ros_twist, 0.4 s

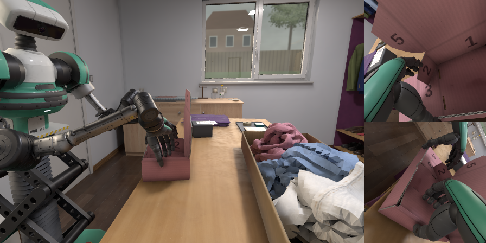R 557 -76 871, 21 7 -98, -18 98 3, 53, tips 15 12 124, 21 81 126, 4 79 125, -13 75 122, -28 77 109. L 508 130 869, 8 3 -100, -90 -43 -8, 96, tips 14 17 120, 21 -115 119, 3 -114 121, -13 -107 121, -28 -105 102. Base. Camera 709 -684 1131, -13 97 -21, 99 13 -1

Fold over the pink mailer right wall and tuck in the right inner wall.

right_twist: {linear: {x: -0.001, y: -0.001, z: -0.005}, angular: {x: -0.22, y: -0.01, z: -0.04}}
right_gripper: {position: 0.051}
right_thumb: {thumb_x: 0.000, thumb_y: 0.000, thumb_z: 0.000}
right_index: {index_x: 0.000, index_y: 0.000, index_z: 0.000}
right_middle: {middle_x: 0.000, middle_y: 0.000, middle_z: 0.000}
right_ring: {ring_x: 0.000, ring_y: 0.000, ring_z: 0.000}
right_little: {little_x: 0.000, little_y: 0.000, little_z: 0.000}
left_twist: {linear: {x: 0.000, y: 0.000, z: 0.000}, angular: {x: 0.00, y: 0.00, z: 0.00}}
left_gripper: {position: 0.096}
left_thumb: {thumb_x: 0.000, thumb_y: 0.005, thumb_z: 0.000}
left_index: {index_x: 0.000, index_y: 0.000, index_z: 0.000}
left_middle: {middle_x: 0.000, middle_y: 0.000, middle_z: 0.000}
left_ring: {ring_x: 0.000, ring_y: 0.003, ring_z: 0.001}
left_little: {little_x: 0.000, little_y: 0.004, little_z: 0.004}
cmd_vel: {linear: {x: 0.000, y: 0.000}, angular: {z: 0.000}}
